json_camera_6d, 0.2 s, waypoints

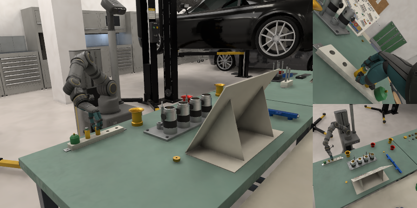R -251 96 1028, 21 97 9, 68 -8 -73, 28, tips 13 19 105, 18 59 106, 4 59 106. Base. Camera 419, -4 -96 -28
{"arm": {"position": [-0.251, 0.096, 1.028], "rotation": [0.704, -0.216, 0.677, 0.677, -0.084, -0.731], "gripper": 0.028, "thumb": [0.013, 0.019, 0.105], "index": [0.018, 0.059, 0.106], "middle": [0.004, 0.059, 0.106]}, "base": [0.000, 0.000, 0.000]}

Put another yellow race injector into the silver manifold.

{"arm": {"position": [-0.251, 0.098, 1.028], "rotation": [0.704, -0.216, 0.676, 0.677, -0.084, -0.732], "gripper": 0.012, "thumb": [0.013, 0.022, 0.104], "index": [0.018, 0.056, 0.105], "middle": [0.004, 0.057, 0.105]}, "base": [0.000, 0.000, 0.000]}
